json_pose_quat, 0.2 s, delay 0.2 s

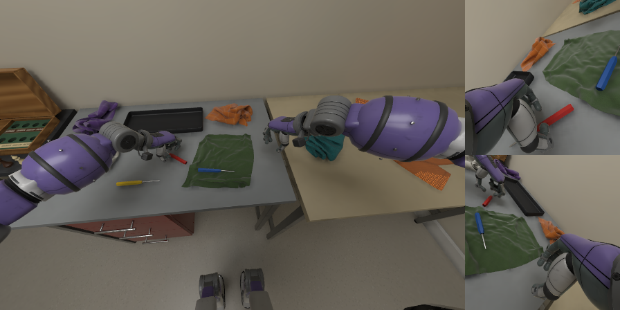R 476 -182 912, 0 0 -100, 87 50 0, 34, tips 15 22 124, 24 72 126, 6 71 125, -10 40 66. L 525 202 829, -1 0 -100, -81 58 1, 16, tips 18 -25 106, 17 -68 108, 6 -44 74, -10 -40 66. Base. Head -5 55. Camera 143 -6 1341, 57 -5 -82, -9 -100 0
{"right": {"position": [0.476, -0.182, 0.912], "rotation": [0.002, 0.502, 0.865, 0.002], "gripper": 0.034, "thumb": [0.015, 0.022, 0.124], "index": [0.024, 0.072, 0.126], "middle": [0.006, 0.071, 0.125], "ring": [-0.010, 0.040, 0.066]}, "left": {"position": [0.525, 0.202, 0.829], "rotation": [0.003, 0.458, -0.889, -0.002], "gripper": 0.016, "thumb": [0.018, -0.025, 0.106], "index": [0.017, -0.068, 0.108], "middle": [0.006, -0.044, 0.074], "ring": [-0.010, -0.040, 0.066]}, "base": [0.000, 0.000, 0.000], "head": [-0.086, 0.958]}

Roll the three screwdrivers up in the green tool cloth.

{"right": {"thumb": [0.015, 0.021, 0.125], "index": [0.024, 0.072, 0.125]}, "left": {"position": [0.525, 0.202, 0.816], "rotation": [0.000, 0.459, -0.889, 0.001], "thumb": [0.017, -0.026, 0.107], "ring": [-0.010, -0.041, 0.066]}}
